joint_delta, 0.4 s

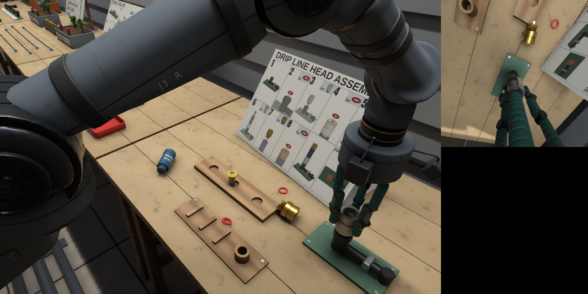R joints 67 -32 58 73 -15 57 168, 498 -410 100, 0 0 -100, 63 78 1, 38. Torso joints 825. Base. Camera 45 -420 557, 67 46 -59, 55 -83 -2

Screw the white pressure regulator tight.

R497504501499499502529511 B500500500
